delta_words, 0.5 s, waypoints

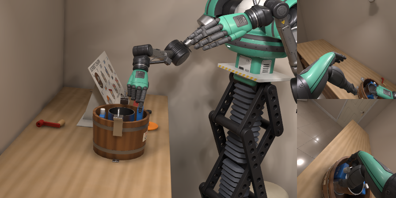R 9 466 1425, -1 100 -4, -4 -4 -100, 37, tips 16 9 125, 16 79 126, 6 45 63, -10 43 56, -22 42 50. L 178 158 1184, -63 63 45, 62 6 78, 96, tips 15 12 123, 21 -106 124, 4 -106 125, -13 -107 122, -28 -104 102. Base. Camera 645, 2 29 96, 100 -8 0

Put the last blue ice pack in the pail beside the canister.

R down 12 near 5 tipaway 2 close 15t500520498i502481497m500500500r500500500l500500500 L right 0 B500500500
